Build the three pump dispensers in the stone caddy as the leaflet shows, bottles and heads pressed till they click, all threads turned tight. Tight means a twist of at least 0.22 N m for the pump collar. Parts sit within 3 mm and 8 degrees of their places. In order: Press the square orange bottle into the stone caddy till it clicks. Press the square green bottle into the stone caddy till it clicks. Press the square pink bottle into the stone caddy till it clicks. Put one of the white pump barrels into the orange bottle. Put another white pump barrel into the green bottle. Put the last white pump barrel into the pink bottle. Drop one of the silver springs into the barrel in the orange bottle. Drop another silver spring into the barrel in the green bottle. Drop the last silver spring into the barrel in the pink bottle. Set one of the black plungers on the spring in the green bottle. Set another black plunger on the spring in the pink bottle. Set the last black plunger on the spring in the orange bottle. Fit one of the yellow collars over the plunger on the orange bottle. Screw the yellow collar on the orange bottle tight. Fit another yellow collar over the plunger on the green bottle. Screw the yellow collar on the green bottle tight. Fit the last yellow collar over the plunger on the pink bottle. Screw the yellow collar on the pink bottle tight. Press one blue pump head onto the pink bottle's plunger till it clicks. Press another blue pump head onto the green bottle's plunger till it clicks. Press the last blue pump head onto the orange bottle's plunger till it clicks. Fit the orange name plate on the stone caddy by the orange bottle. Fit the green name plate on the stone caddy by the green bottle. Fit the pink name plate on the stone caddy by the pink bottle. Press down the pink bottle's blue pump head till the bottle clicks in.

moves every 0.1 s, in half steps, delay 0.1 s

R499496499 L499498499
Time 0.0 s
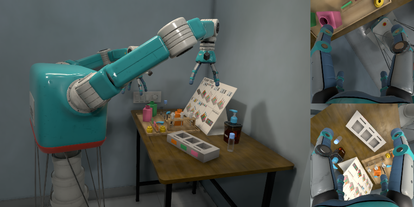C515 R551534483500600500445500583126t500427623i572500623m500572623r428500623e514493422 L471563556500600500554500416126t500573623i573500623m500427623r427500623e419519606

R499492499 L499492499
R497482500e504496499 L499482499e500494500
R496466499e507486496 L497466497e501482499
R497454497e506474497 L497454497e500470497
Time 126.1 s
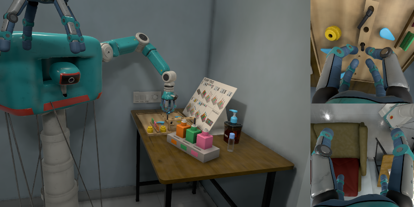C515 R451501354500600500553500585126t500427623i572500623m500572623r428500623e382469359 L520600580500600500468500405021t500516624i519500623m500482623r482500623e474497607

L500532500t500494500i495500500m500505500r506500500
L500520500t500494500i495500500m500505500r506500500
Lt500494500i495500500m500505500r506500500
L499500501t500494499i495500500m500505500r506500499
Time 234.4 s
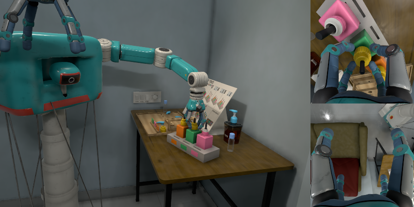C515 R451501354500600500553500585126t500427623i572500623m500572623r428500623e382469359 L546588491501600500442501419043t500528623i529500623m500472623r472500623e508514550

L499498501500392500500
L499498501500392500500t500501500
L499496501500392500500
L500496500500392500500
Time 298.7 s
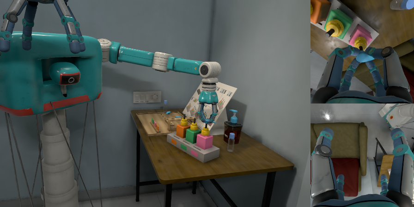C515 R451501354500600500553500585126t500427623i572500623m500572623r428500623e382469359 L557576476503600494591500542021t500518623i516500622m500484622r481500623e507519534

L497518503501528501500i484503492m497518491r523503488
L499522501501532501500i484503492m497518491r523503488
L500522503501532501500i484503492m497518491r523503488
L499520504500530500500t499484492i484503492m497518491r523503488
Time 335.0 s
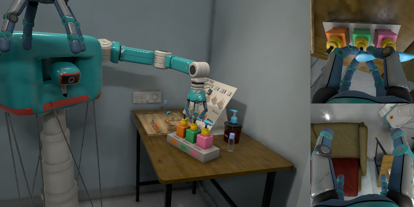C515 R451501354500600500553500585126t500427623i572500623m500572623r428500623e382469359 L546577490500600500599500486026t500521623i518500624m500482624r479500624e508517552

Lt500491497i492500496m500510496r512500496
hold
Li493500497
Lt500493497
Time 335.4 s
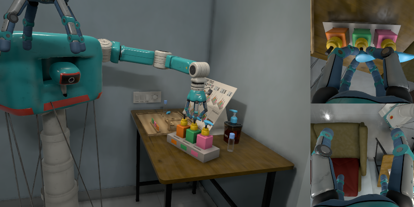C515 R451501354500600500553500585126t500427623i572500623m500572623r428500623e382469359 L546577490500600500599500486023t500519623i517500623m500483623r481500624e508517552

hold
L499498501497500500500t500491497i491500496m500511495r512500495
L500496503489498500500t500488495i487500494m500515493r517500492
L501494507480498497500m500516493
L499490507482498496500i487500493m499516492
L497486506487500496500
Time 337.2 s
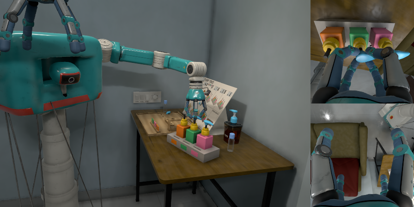C515 R451501354500600500553500585126t500427623i572500623m500572623r428500623e382469359 L546578491503599486599495487022t500519623i516500622m500484623r481500623e506518560

Lt500486493i486501493m498517491r519501490
Lt500485493i484501492m498519490r521501489
Lt500488495i487501494m499515493r517501492
L499498501t500496498i495500498m500505498r506500498
Lt500501500i501500500m500499500r499500500
L499496501t500502500i502500500m500498500r498500500
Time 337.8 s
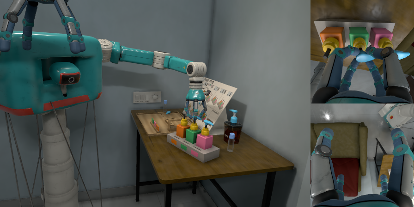C515 R451501354500600500553500585126t500427623i572500623m500572623r428500623e382469359 L546577491503599486599495487025t500520624i517500623m500482623r479500624e506518560

Lt500503500i503500500m500497500r497500500
L499492501t500504500i504500500m500496500r496500500
L499488501t500505499i506500500m500493499r495500499
L499484501i506500501m500494500r497500500
L497480500503500500500t500502500r499500500
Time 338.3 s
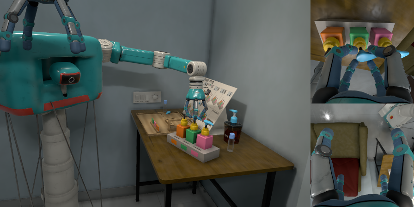C515 R451501354500600500553500585126t500427623i572500623m500572623r428500623e382469359 L546576491503599486599495487034t500525623i522500623m500477623r475500623e506517560

L499472496516500504500
L500470492527500507500i501500500
L500480494520500503500t500499500
hold
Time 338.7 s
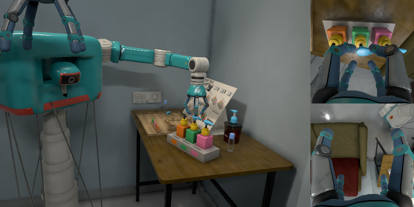C515 R451501354500600500553500585126t500427623i572500623m500572623r428500623e382469359 L546571490500600499599500487038t500526623i525500623m500474623r474500624e508514552

hold
hold
hold
hold
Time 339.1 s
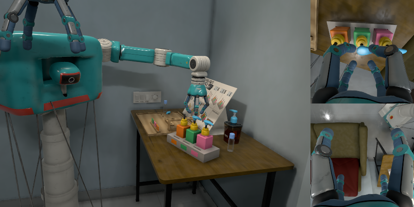C515 R451501354500600500553500585126t500427623i572500623m500572623r428500623e382469359 L546571490501600500599499487038t500526623i525500623m500474623r474500624e508514552

hold
L499498501
L497498500
hold
L499498501
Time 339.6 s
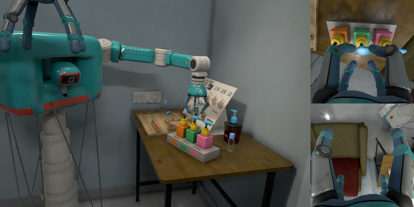C515 R451501354500600500553500585126t500427623i572500623m500572623r428500623e382469359 L546571490501600500599499487038t500526623i525500623m500474623r474500624e508514552

hold
L497490509500502500500t500491500i492500500m500508500r510500500
L495474520500506500500t500487500i488500500m500512500r513500500
L490470544501516501500t500487500i488500500m500512500r513500499
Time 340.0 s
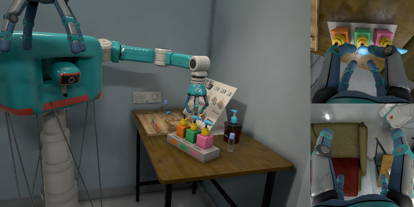C515 R451501354500600500553500585126t500427623i572500623m500572623r428500623e382469359 L546569492500600500599500485025t500518624i520500624m500480624r481500624e508513554

L486482574501526501500t500494500i494500500m500506500r507500499
L482498595503534503500t500497499i495500499m500506499r505500499
L481506602503536503500t500496498i494500497m500506497r506500497
L482510601503536503500t500499500i497500500m500503500r501500500
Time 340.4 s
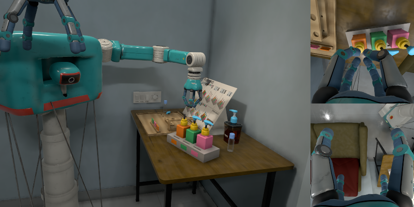C515 R451501354500600500553500585126t500427623i572500623m500572623r428500623e382469359 L543568511499600502593502462009t500511623i512500623m500488623r489500623e503509571

L482512603503538503500t500497499i496500498m500504498r504500498
L481512605503538503500t500495497i493500496m500507496r507500496
L480512603503536503500t500501501i501500501m500499501r499500501
L481510602503536506500t500502501m500498502
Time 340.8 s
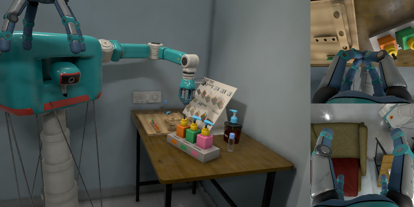C515 R451501354500600500553500585126t500427623i572500623m500572623r428500623e382469359 L539571534498600505578505438003t500508622i508500621m500491621r492500621e495505587

L482510603503538506500
L484512602501538504500
L481512602501538504500
L481512602501538504500
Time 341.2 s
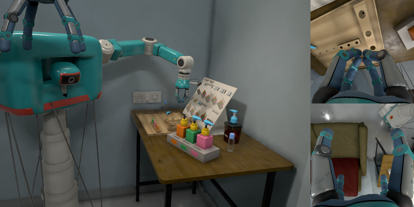C515 R451501354500600500553500585126t500427623i572500623m500572623r428500623e382469359 L535575557496600508557509418007t500510623i511500623m500489623r490500623e485498598

L482512601501536504500
L482512603503536506500
L482510603503538506500
L482510601501538504500
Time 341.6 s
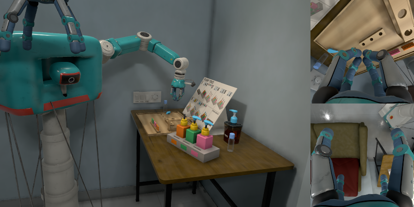C515 R451501354500600500553500585126t500427623i572500623m500572623r428500623e382469359 L532578580494599511532512406007t500510623i511500623m500489623r490500623e477491604

L484512602501538504500
L484512602503538506500
L482512603501538507500
L482514603501538507500
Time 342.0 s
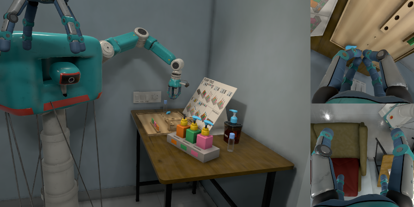C515 R451501354500600500553500585126t500427623i572500623m500572623r428500623e382469359 L528581603493599513503514401007t500510623i511500623m500489623r490500623e472487606

L484520599500536506500
L487534585500536506500
L489554559500534506500
L493562535499528504500
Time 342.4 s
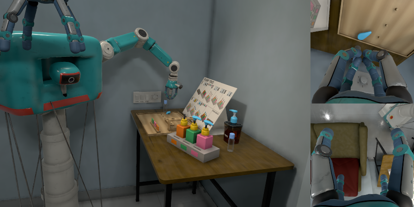C515 R451501354500600500553500585126t500427623i572500623m500572623r428500623e382469359 L525589621492599515476513404007t500510623i511500623m500489623r490500623e473490607

L497550514500516503500
L500530503500508500500
L500512500
hold
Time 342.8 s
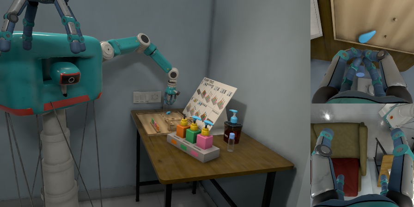C515 R451501354500600500553500585126t500427623i572500623m500572623r428500623e382469359 L525597623492599515468512406007t500510623i511500623m500489623r490500623e475496607

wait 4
L500496500
hold
L500496500
hold
hold
L496516504
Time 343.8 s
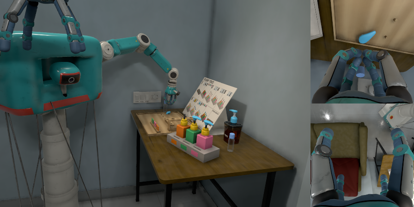C515 R451501354500600500553500585126t500427623i572500623m500572623r428500623e382469359 L525597623492599515468512406007t500510623i511500623m500489623r490500623e475496607

L492536506
L492546506
L493544507
L494534506e513522493
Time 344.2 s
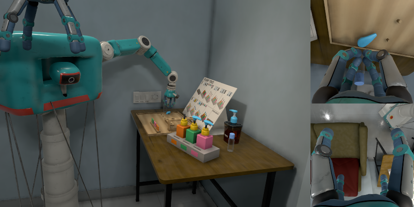C515 R451501354500600500553500585126t500427623i572500623m500572623r428500623e382469359 L523605623492599515468512406007t500510623i511500623m500489623r490500623e476502606

L496522504e511516494
L500510500
hold
L499500501
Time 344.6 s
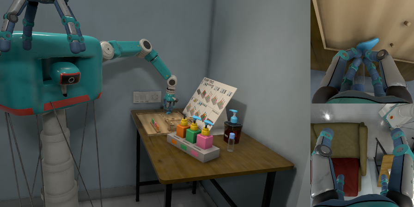C515 R451501354500600500553500585126t500427623i572500623m500572623r428500623e382469359 L523609624493599515468512406007t500510623i510500623m500489623r490500623e477504606

Lt500501501
L500500500
L506500494
L513500487
L517500483t500502501
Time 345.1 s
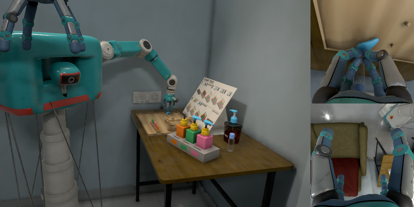C515 R451501354500600500553500585126t500427623i572500623m500572623r428500623e382469359 L524609623493599515468512406007t500510623i510500623m500489623r490500623e478504605

L517500483i502500501
L510500490
Lt500503501
L500500500
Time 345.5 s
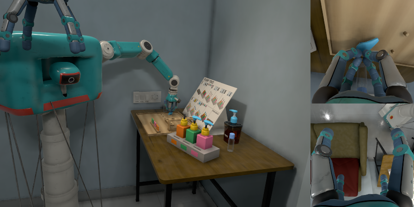C515 R451501354500600500553500585126t500427623i572500623m500572623r428500623e382469359 L527609621492599515468512406007t500510623i510500623m500489623r490500623e479506605

hold
L499498499500498500500t500507501i506500501m500496500r495500500
L499488499499492499500t500517500i517500500m500487500r487500500
L500474500497484497500t500525499i525500499m500482500r482500500
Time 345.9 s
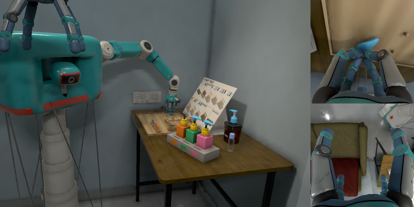C515 R451501354500600500553500585126t500427623i572500623m500572623r428500623e382469359 L527609620492599515470512406012t500514623i513500623m500488623r488500623e479505605

L500468500494476494500t500515499i516500499
L501468496493470493500t500504500i506500500
L501468496493468493500t500497501
L501470496491468494500m500499500
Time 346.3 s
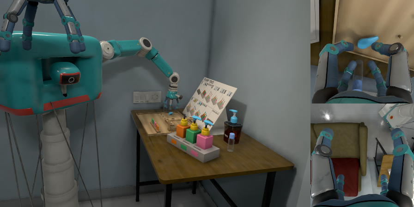C515 R451501354500600500553500585126t500427623i572500623m500572623r428500623e382469359 L527603620494599510489509401046t500531623i530500623m500472623r472500623e477500606

L501470499490468493500
L501470499491468492500
L501470496493468493500
L501472496494472494500
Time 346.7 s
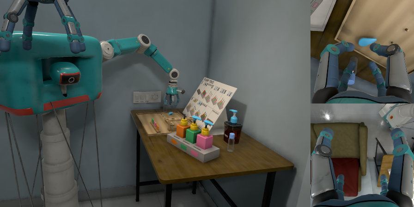C515 R451501354500600500553500585126t500427623i572500623m500572623r428500623e382469359 L528597619498600503514503401044t500529623i529500623m500471623r471500623e474495607

L500482497496484496500
hold
hold
hold
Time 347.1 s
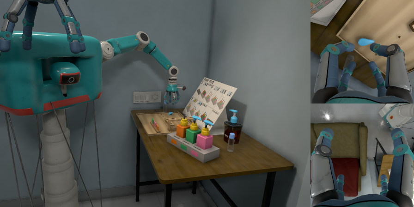C515 R451501354500600500553500585126t500427623i572500623m500572623r428500623e382469359 L528594618500600500524500403044t500529623i529500623m500471623r471500623e473493607

hold
hold
L499500501
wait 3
L499514501500498500500t500497499i498500499m500503499r503500499
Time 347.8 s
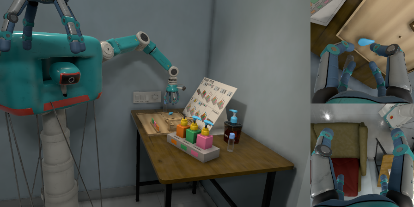C515 R451501354500600500553500585126t500427623i572500623m500572623r428500623e382469359 L528594618500600500524500403044t500529623i529500623m500471623r471500623e473493607

L499530501t500494498i492500498m500508498r508500498
L501542501500498500500t500498500i499500500m500502500r502500500
L500548500500496500500t500496499i495500499m500505499r505500499
L499548501t500501501i501500501m500498501r498500501
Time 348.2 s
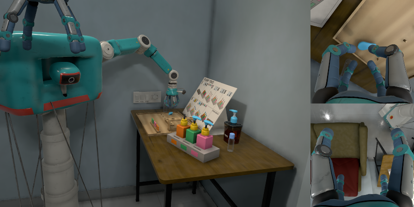C515 R451501354500600500553500585126t500427623i572500623m500572623r428500623e382469359 L528603618500600500526500404036t500525623i525500622m500476622r476500622e476500606

L499544501
L499534501
L500522500t500501500
L500510500
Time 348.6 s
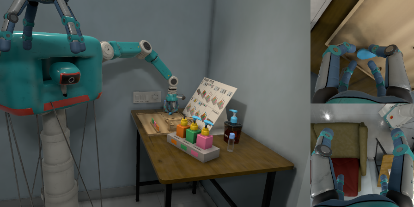C515 R451501354500600500553500585126t500427623i572500623m500572623r428500623e382469359 L528611619500600500527500404038t500526623i526500623m500474623r474500623e478506606

hold
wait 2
Lt500495500i496500500m500505500r504500500
L499498499500498500500
Lt500495500i496500500m500505500r504500500
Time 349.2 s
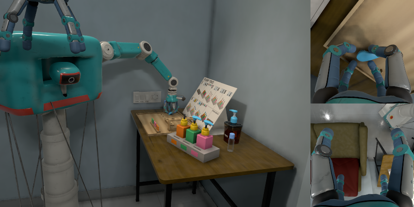C515 R451501354500600500553500585126t500427623i572500623m500572623r428500623e382469359 L528612618500600500527500404032t500522623i523500623m500477623r476500623e478507606

Lt500495500i496500500m500505500r505500500
Lt500495500i496500500m500505500
Lt500499500i496500500m500505500r500500501
Lt500501500i496500500m500501500r499500500
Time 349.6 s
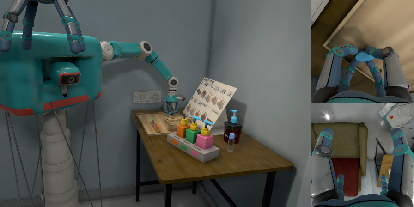C515 R451501354500600500553500585126t500427623i572500623m500572623r428500623e382469359 L528612618500600500528500404025t500519624i519500623m500481624r478500624e478507606

Li496500500
Li495500500
Lt500497499i498500499m500504499r504500499
Lt500496498i497500498m500506498r506500498
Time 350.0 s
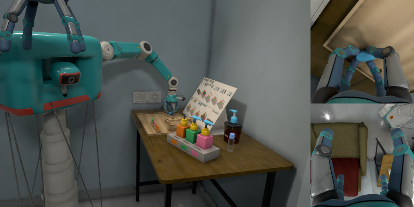C515 R451501354500600500553500585126t500427623i572500623m500572623r428500623e382469359 L528612618500600500528500404025t500520623i516500623m500481624r477500624e478507606

Li497500498
hold
Lt500497499
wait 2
Lt500494498i492500497m500509496r510500497
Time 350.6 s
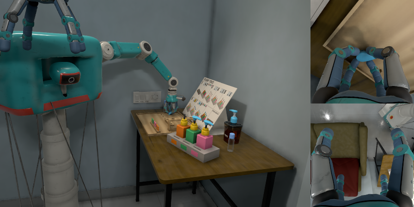C515 R451501354500600500553500585126t500427623i572500623m500572623r428500623e382469359 L528612618500600500528500404023t500519623i516500623m500482623r478500623e478507606

Lt500490496i488500494m500514493r515500494
Lt500490495i486500493m500515492r516500493
Lt500490495
Li488500494
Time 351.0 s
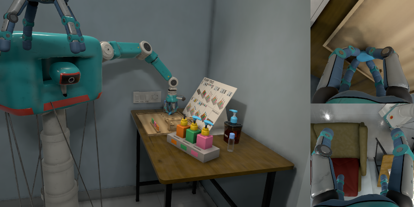C515 R451501354500600500553500585126t500427623i572500623m500572623r428500623e382469359 L528612618500600500528500404021t500518623i515500622m500484623r479500623e478507606

hold
L500494500
L499476501500496500500
L499452501500488500500
L499424501500476500500
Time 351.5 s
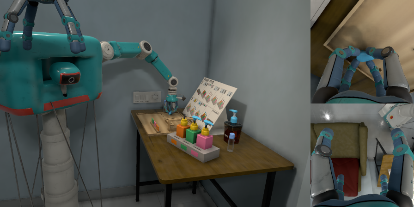C515 R451501354500600500553500585126t500427623i572500623m500572623r428500623e382469359 L528609619500600500530500405021t500518623i515500622m500484622r479500623e477503606

L497408494500466500500
L500408469499462501500
L502420438499460501500
L505442415500458500500
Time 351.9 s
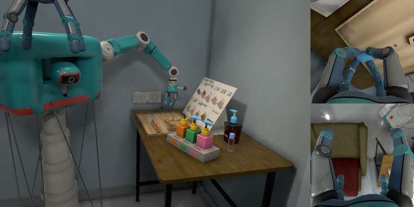C515 R451501354500600500553500585126t500427623i572500623m500572623r428500623e382469359 L528590614500600500553500415021t500518623i515500622m500484622r479500623e472489606

L506460402500458500500
L506468397499458501500
L506468397499458501500
L506470397499456501500m501514493r516500492
